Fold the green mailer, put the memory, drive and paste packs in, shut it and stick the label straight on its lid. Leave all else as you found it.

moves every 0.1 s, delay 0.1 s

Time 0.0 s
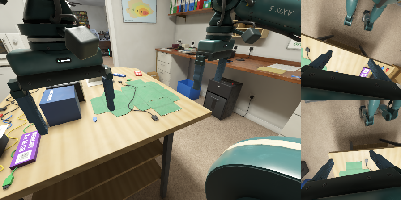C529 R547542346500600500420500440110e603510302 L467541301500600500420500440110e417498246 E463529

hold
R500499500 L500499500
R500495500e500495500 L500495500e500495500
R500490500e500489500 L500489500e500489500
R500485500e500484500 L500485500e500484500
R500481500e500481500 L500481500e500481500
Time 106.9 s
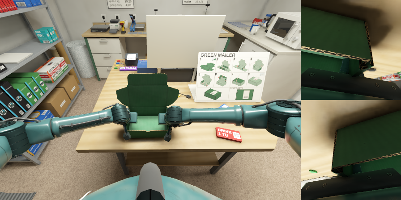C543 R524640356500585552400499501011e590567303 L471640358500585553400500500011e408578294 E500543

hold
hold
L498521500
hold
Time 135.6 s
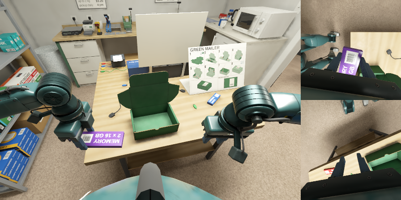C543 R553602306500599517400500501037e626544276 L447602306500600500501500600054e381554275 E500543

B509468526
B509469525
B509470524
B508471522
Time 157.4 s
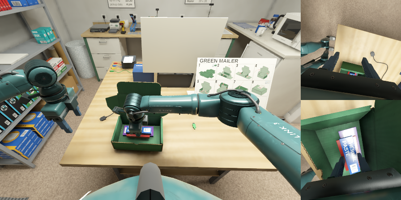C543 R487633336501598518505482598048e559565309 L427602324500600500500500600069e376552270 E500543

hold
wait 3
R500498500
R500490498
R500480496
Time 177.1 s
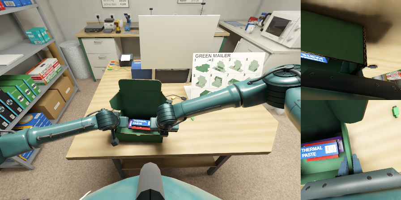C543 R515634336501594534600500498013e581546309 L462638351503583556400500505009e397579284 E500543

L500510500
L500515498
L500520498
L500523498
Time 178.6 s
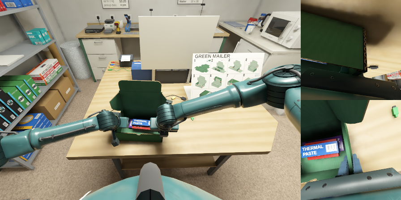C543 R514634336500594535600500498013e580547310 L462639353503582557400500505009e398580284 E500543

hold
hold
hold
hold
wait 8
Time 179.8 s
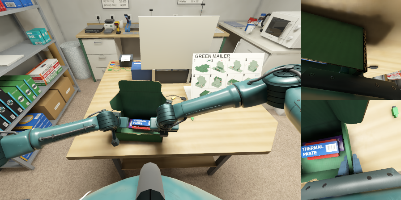C543 R515633336500594535600500498013e580547310 L462639353503582557400500505009e398580284 E500543

L499523498498499500510
L499523498498499500505
hold
hold
L499519500502500500500
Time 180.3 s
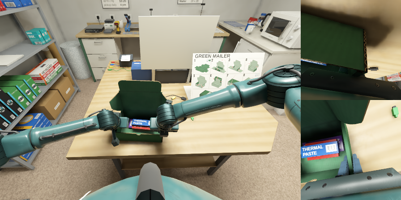C543 R515634336500594535600500498013e580547310 L463640352504584554400501505014e398580285 E500543

hold
L498519501
hold
L498518501
L498514501
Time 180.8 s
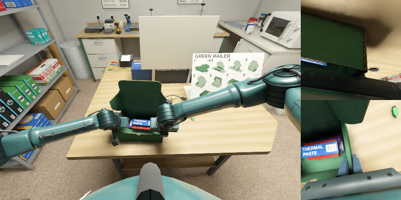C543 R515633336500594535600500498013e580547310 L463640352504584553400502506014e398580285 E500543

L498508501
L498502501
L498497501
L499493501e498495500
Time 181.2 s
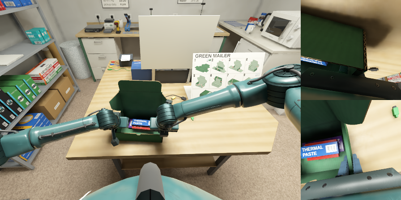C543 R515634336501594534600500498013e581546309 L463639351504584554400501505014e397580284 E500543

L499490501502500500516
L500493500
hold
hold
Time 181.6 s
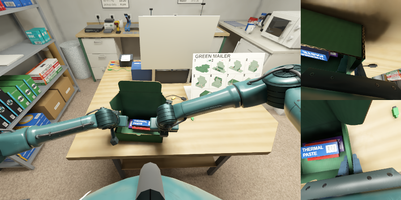C543 R515634336501594534600500498013e580547309 L462637351504583555400501505028e397578284 E500543

hold
hold
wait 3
R500501500500500500517 L499488492
R500499499 L499475484
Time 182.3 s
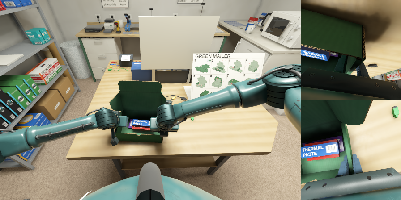C543 R515634335501594534600500498013e580547309 L462636350504583555400501505030e397578284 E500543

R500487495 L498466478
R500472491 L497462476500501500500
R501459488 L495458482499507501500
R504452490500498500500e514469494 L492456490496514502500
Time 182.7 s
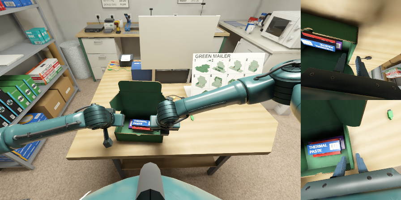C543 R515623332500594534600500498030e583541308 L461618340506583555400501510030e389571281 E500543

R509449498502488499500e521465489 L489455498495520503500e481466495
R513448506503477498520e530466483 L487455504495524504520e483464494
R515448511504472498500e534470478 L487455509496525504500
R514453517504471499500e531478477 L488460513496524504500
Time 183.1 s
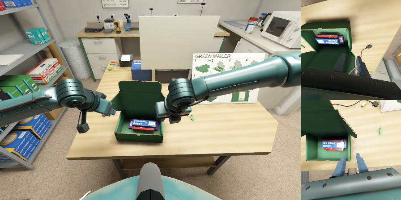C543 R520600334492592538596498527041e595526301 L456598341518587545409497542043e382557278 E500543

R507471530504470499500e520491485 L495475524496524504500
R501490540504472499500 L502492533496523505500
R499500529503483500500 L504501524498514503500
R500501511 L502501508500505501500
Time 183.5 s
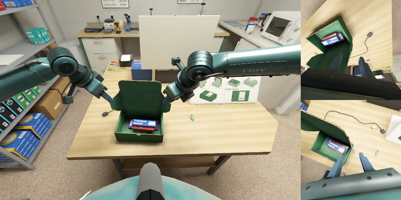C543 R522592346479591537581495559050e601524297 L455592351525591534426495567050e385554283 E500543

hold
hold
R500501500
hold
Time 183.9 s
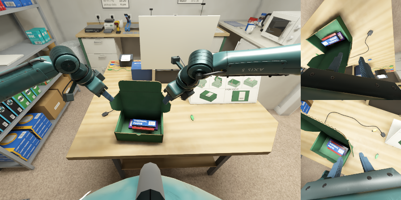C543 R521592347478590537580495560050e601525298 L455592352525591534427495568050e386554285 E500543

hold
hold
R499500500 L499501500
hold
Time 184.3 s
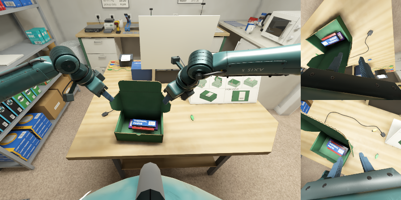C543 R521592347478590537580495560050e601525298 L455592352525591534427495568050e386554284 E500543

R499500500
hold
hold
R498516506499499499500 L505515505
R495531512499499499470 L510530510500499501470
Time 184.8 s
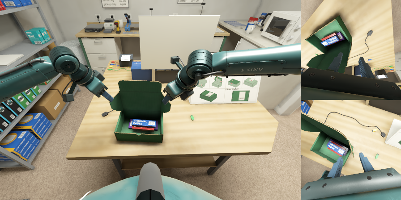C543 R521592347478590537580495560050e601525298 L455592352525591534427495568050e386554284 E500543

R494534514 L510533512
R495526511500500500460 L507526510500500500460
R497514505500500500461 L504514505501500500460
L501505501501500500500
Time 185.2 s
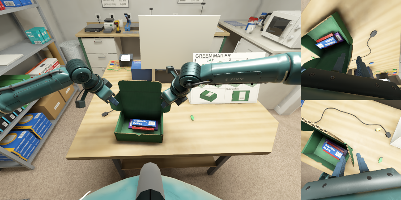C543 R519606352479591536579495561025e595532302 L459605356524591534426494568026e391560288 E500543

hold
hold
hold
L499499501
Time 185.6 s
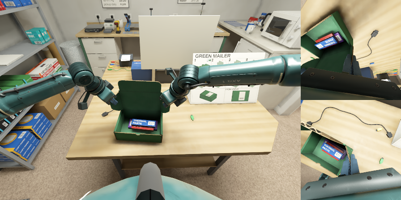C543 R518606352479591536579495561003e595533302 L459606356525591534427494568003e391560287 E500543

hold
R500500500500503500500 L500499500500497500500
R497501498501516501500e492497504 L503500497501484499500
R494501495502530502500 L506501494502471498500
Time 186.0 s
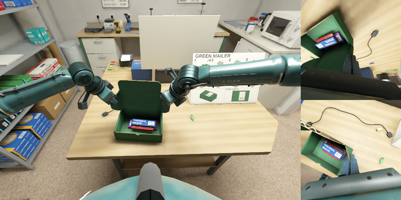C543 R518606352480591537582495557002e594532303 L460606356524591535423495564002e391560288 E500543

R492501494503534502500 L507501493503466496500
R492502494504534503500 L507502494504466496500
R492503495506535504500e473504511 L507502495505466495500e514509509
R493504495508532504500e472505510 L506503495507468494500
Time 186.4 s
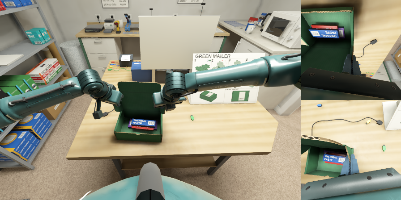C543 R514607350497587549599498510002e584534308 L463606354507587548402498519002e396564290 E500543

R497507492514519503500 L502507491514480495500
R501511488521506500500 L498510488521494498500
R503513486525499498500 L496513486525501500500
R503514487524498497500 L495513488524502501500
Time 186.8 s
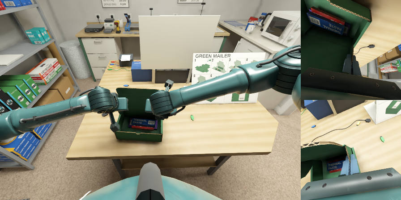C543 R512609346506576565599502488002e578537309 L465609350500576566400503497002e395569288 E500543

R502512490519498497500e483517504 L496512491519502501500e494511486
R503509493513499498500e486512502 L496509494513501501500e495509487
R502506496507500499500 L497505497507500501500
hold
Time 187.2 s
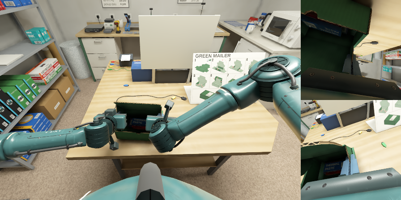C543 R512614342505552585600501493002e571544311 L464614345503552586400502503002e391577279 E500543

hold
hold
R502501499499500500518
hold
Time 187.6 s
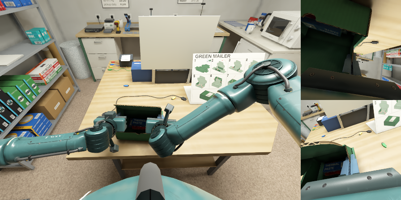C543 R512614342505551586600502493002e571545311 L464614345503551586400502503002e391577279 E500543

hold
R500501500
hold
hold
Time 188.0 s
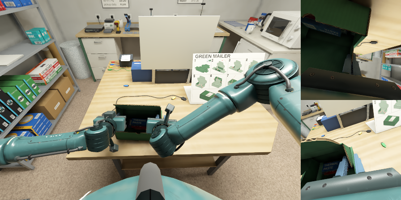C543 R513614342505552585600501493020e571545311 L464614346502552585400502501002e391577279 E500543

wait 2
R500496494
R499489482
R498483473
R497482471e492492502
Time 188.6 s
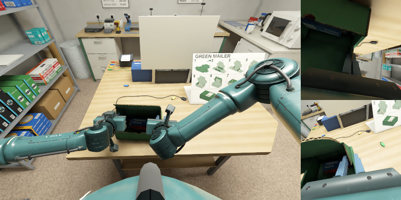C543 R513612338505552585600501493020e571544311 L464614346502552585400502502002e391577279 E500543

R508481480497497503540e510480497
R526478494491491507540e555462485
R535479506486487511540e586457468
R531484512483484512540e590467452
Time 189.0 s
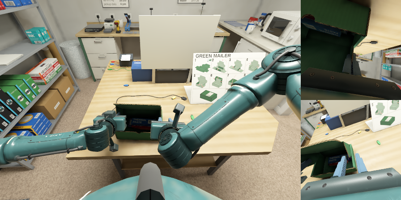C543 R520602330494560580600508501037e590530304 L464614346502552586400501502002e391576279 E500543

R524488515481483512540e579485445
R515493517484485510540e553498457
R507497519488488508540e526500476
R503501519488489506537e507493490
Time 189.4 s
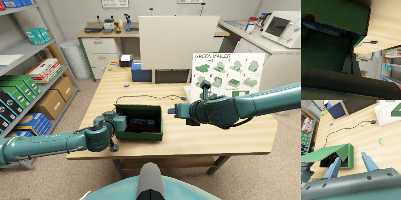C543 R529598337467574559595526519073e614527287 L464614346502552586400501502002e391577279 E500543

R502502519488489506500e499487497
R501502518489490506500e494490503
R497503518490491505500e493502508
R494505518489491504500e493517512
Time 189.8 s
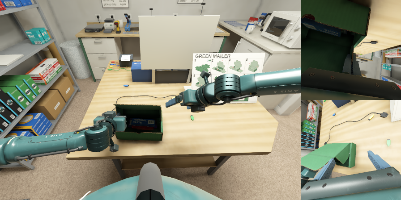C543 R530599346453579539588538527106e612524288 L464614346502552586400501502002e391577279 E500543

R492507517488490504500e493529514
R492506516488489505500e492533514
R487508516487488505500e482532520
R477511516484486504500e466530528
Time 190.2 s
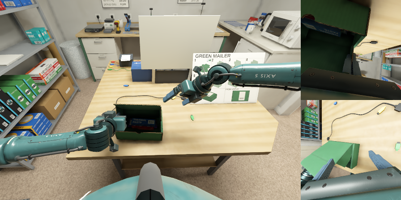C543 R526602353444581517581549532106e607537295 L464614346502552586400501501002e391577279 E500543

R470514516483486504500e452529532
R463518514489491504500e452523526 L499503502504501499500
R458523511e457518519 L499506503509502499500
R456528508 L499507501512502499500
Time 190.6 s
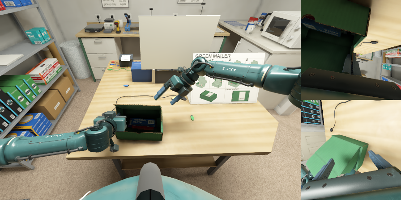C543 R511609359438578491572561534106e587548307 L464615346503548587400502502002e391578277 E500543

R458530506501500499500 L500508498512501499500
R472523500501496498500 L500508497512500498500
R489515493502492497500 L500508496511501498500
R498512490503492496500 L501505498507501500500
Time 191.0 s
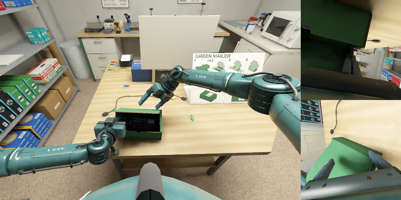C543 R497618361440579489572560536106e575553310 L463618346504534594400503504002e391582274 E500543

R500508492504495495500 L501501500503500500518
R500505495502497496500 L500500501
hold
hold
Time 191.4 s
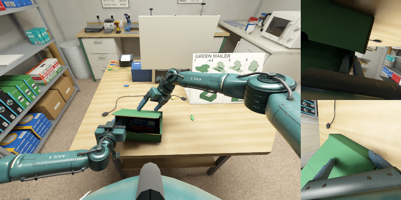C543 R496621358445583488571554545106e573553310 L464619345506528596400503505016e391584273 E500543

hold
hold
L499499498
L499496487
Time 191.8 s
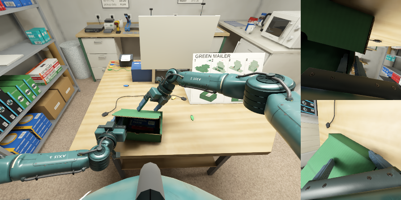C543 R496622358445583487571554545106e573553310 L463619345505527596400503505020e391584273 E500543

R501503500501500499500 L498493475e493498493
R501504499503499496500 L498491468e492498491
R501504498504498494500 L498491469e493499490
R501504499503498495500 L499495481
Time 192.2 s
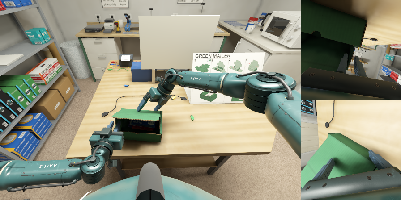C543 R496622357448584488572551547106e573552310 L463615334505528596400503505020e389583270 E500543

L500498494
R501502500 L500500500
hold
hold
hold
